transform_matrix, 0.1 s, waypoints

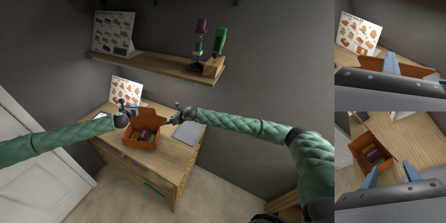R 760 -130 220, 52 51 -69, 68 -73 -3, 65. L 844 96 326, 93 -30 -22, -31 -95 0, 0. Base. Camera 141 -14 854, 74 -12 -66, -16 -99 0
right matrix: 0.516 0.684 0.515 0.760 0.458 -0.729 0.509 -0.130 0.724 -0.027 -0.690 0.220; gripper: 0.065
left matrix: 0.211 -0.310 0.927 0.844 -0.073 -0.951 -0.301 0.096 0.975 -0.004 -0.224 0.326; gripper: 0.000
base: 0.000 0.000 0.000

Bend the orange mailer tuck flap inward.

right matrix: 0.522 0.680 0.515 0.762 0.455 -0.733 0.506 -0.131 0.721 -0.030 -0.692 0.218
left matrix: 0.249 -0.321 0.914 0.826 -0.085 -0.947 -0.309 0.097 0.965 -0.001 -0.264 0.289
